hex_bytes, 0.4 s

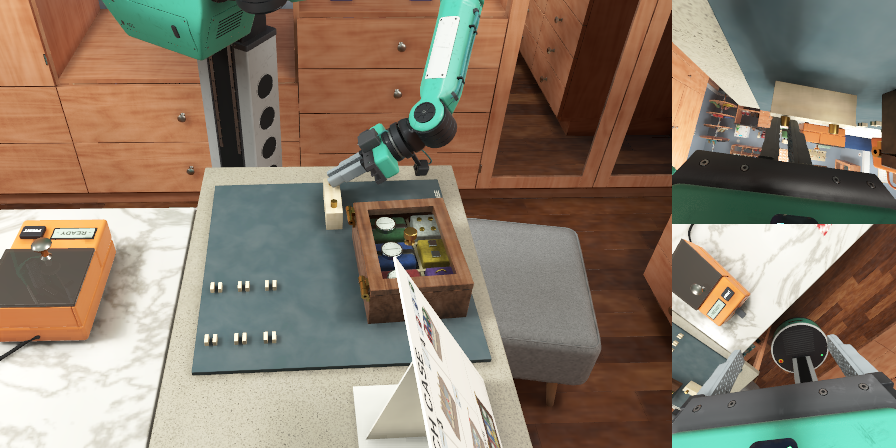R -576 449 925, 0 100 0, -84 0 54, 110. L 8 730 969, -83 55 -5, 6 0 -100, 11. Base. Camera 796, 1 66 75, 100 -1 0

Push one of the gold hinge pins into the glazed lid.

8008008008008008000007C68017DD80C800805FFF800800800
